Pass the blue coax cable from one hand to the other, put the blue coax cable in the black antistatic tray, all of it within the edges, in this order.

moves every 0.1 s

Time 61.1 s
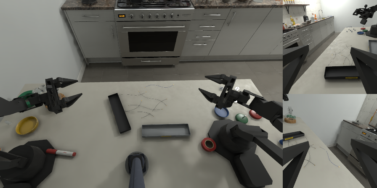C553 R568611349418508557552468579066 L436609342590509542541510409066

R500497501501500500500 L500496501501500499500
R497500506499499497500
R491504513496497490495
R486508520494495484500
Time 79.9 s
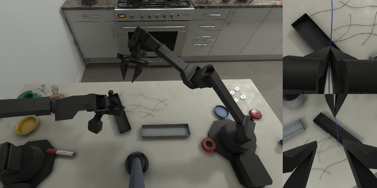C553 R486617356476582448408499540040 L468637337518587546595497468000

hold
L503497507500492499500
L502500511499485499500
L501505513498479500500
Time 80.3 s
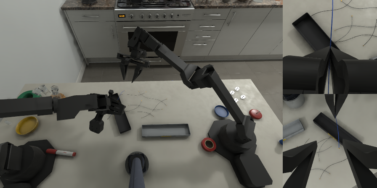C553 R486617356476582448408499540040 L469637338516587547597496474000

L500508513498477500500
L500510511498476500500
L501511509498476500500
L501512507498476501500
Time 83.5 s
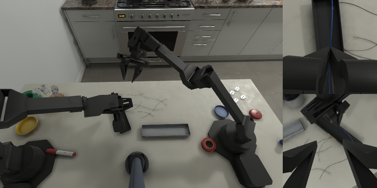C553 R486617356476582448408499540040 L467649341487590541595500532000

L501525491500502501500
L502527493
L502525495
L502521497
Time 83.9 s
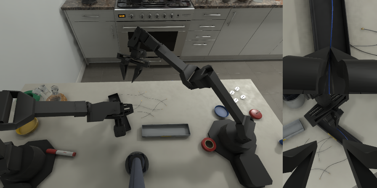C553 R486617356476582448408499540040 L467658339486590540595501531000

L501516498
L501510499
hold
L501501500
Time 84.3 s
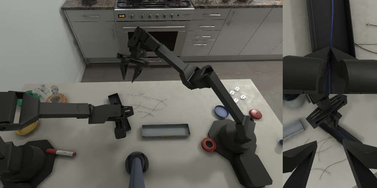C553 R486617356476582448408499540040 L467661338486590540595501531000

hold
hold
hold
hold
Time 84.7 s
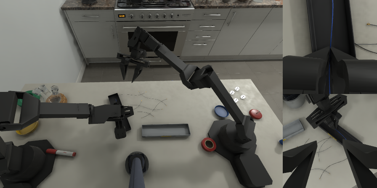C553 R486617356476582448408499540040 L467662338486590540595501530000

L501498500501501499510
hold
L501498500
hold
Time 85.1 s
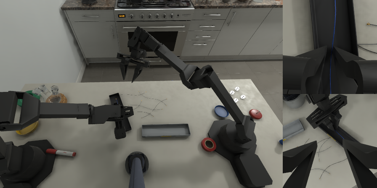C553 R486617356476582448408499540040 L467662338486590541595501530010

L501496500
L501486499
L501473499
L501454499500500499503
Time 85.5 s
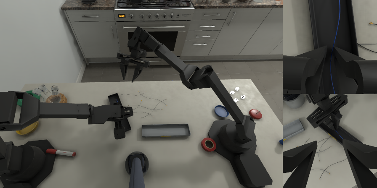C553 R486617356476582448408499540040 L466661338484590540595504530010

L504434501501500497524
L507421502
L506420502502500495523
L504427501
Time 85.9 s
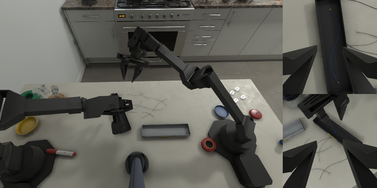C553 R486617356476582448408499540040 L466644338483590540595505529044

L503437500
L503452500
hold
hold
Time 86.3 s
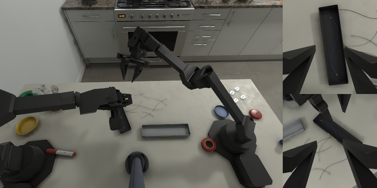C553 R486617356476582448408499540040 L466635338483590539595505530045

hold
hold
hold
hold
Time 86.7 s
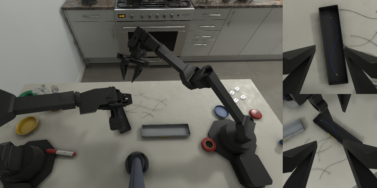C553 R486617356476582448408499540040 L466635338483590539595505530045

hold
hold
hold
hold
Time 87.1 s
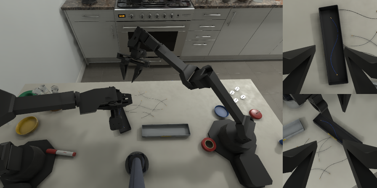C553 R486617356476582448408499540040 L466635338483590539595505530045

done
